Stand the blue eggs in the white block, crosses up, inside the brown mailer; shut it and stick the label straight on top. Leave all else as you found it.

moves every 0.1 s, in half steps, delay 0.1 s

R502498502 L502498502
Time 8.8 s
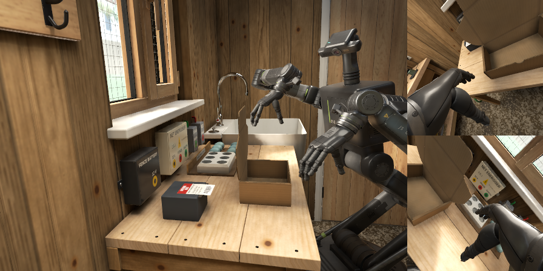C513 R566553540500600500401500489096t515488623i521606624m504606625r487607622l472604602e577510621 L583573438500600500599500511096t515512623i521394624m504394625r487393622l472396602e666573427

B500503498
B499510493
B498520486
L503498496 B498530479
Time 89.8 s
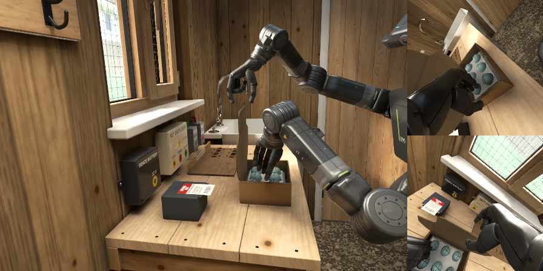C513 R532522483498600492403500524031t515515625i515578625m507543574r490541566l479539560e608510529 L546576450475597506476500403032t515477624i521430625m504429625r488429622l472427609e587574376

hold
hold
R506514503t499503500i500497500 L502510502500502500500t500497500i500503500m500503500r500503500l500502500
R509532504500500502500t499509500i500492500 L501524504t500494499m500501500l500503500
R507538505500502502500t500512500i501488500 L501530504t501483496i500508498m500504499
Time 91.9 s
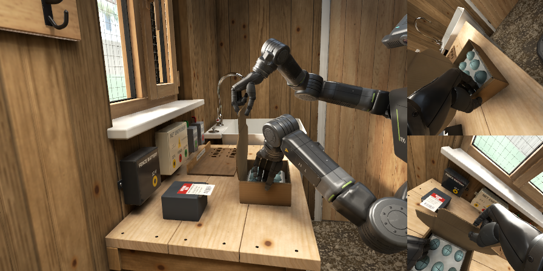C513 R533533484497600492403499525001t515535624i516558625m506543574r490540566l478539560e608517535 L546585450475597507475500403011t515468624i521442626m504441626r488440622l472439610e590578375

Rt500504500i501495500 Lt500496500i500501499m500506499r500505500l501506500
Rt499504500i500495500 Lt500497499i500503499m500501499r500507500l501505500
Rt500501499i500498499 Lt501490497i500506498m500502498r500502499
Rt501507498i501492497m500500499r500500499l501500499 Lt501484495i499510497m500503498r500503498
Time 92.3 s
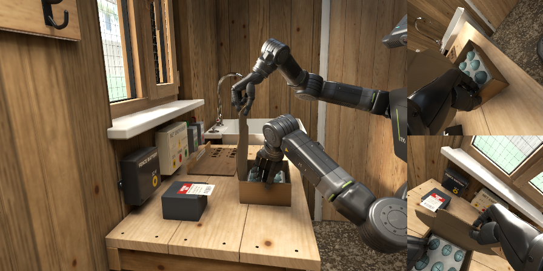C513 R533532484497600492403499525000t515539625i517554626m506543574r490540566l478539560e608517535 L546585451475597507475500403007t515466625i521444626m504444626r487445623l472447610e590578375

Rt501513495i502487494m500500497r500500497l501500497 Lt502483494i499510496m500504498r501504498
Rt502517493i503484493 Lt502482494i499511496m500506498r501503499l500501500
Rm500500497r500500497l501500497 Ll500502500
R506498499502500511500m500500497r500500497l501500497
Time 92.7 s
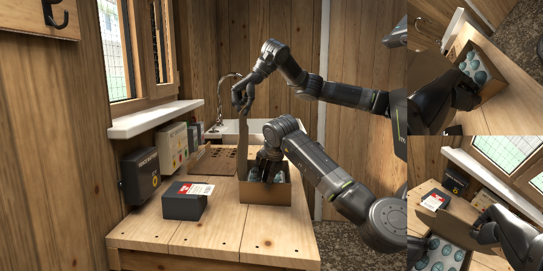C513 R533533484497600492403499525000t515540624i517552625m506543572r490540564l479539558e608517535 L546585451475597507475500403005t515465624i521445626m504445625r487445622l473448610e590578375

R515498497507500528500i502484493m500500497r500500497 Lm501505498
R523500498511498541500t501515494m500500497r500500497l500500498
R525500496510498545500 L502498502
R525502494510498545500t498515494m500500497r500501497l500500498e515512539
